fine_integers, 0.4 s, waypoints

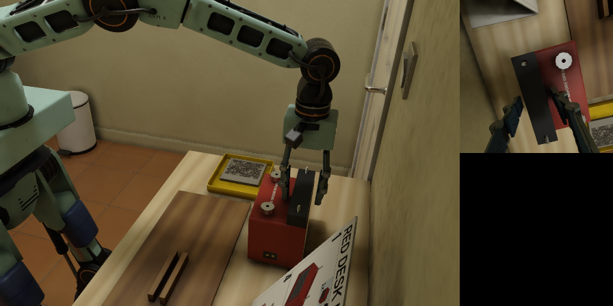R 699 74 148, 0 0 -100, -100 -1 0, 56. Base. Camera 745 -616 660, -24 81 -53, 96 29 0
69888,7377,14762,-22311,22076,-24,5592,0,0,0

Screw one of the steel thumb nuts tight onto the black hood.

69767,7226,18636,-24323,19835,-25,5593,-13,-6,1
